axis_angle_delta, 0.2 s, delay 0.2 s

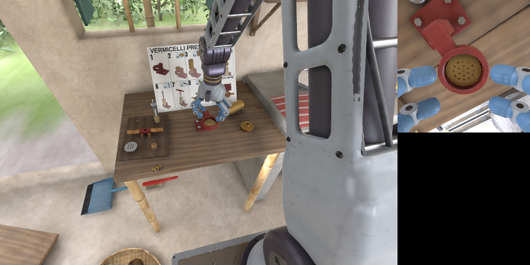R 809 17 124, 2 -1 -100, -54 -84 0, 50, tips 19 -33 132, 18 33 132, -18 34 132, -18 -33 132. Camera 309 173 568, 68 -15 -72, -21 -98 0

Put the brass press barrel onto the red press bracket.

position: 0.0 0.0 0.0; rotation: -0.03 1.00 0.00 0.1; gripper: 8.8; thumb: 0.0 -2.4 1.4; index: 0.0 2.5 1.4; middle: 0.0 2.5 1.4; ring: 0.0 -2.5 1.4
